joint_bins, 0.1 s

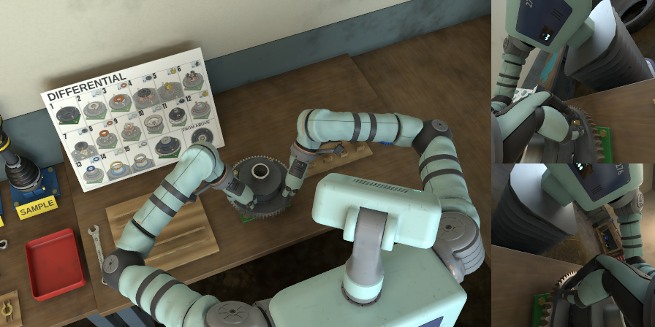R joints 78 48 -55 109 136 -90 -40, 417 -36 94, 12 12 -98, -71 71 0, 0, tips 13 30 104, 15 41 104, 5 37 63. L joints 67 50 -40 109 141 -106 -37, 425 87 96, 11 -12 -99, 72 70 -1, 3, tips 13 -31 104, 13 -57 107, 6 -36 63. Torso joints 166. Base. Camera -85 269 1180, 49 -18 -85, -37 -93 -1

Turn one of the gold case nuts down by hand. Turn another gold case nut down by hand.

128 126 127 132 124 131 132 0 128 128 128 128 128 128 128 128 128 126 131 129 135 128 130 130 0 129 127 128 128 129 128 128 128 128 128 128 128 128
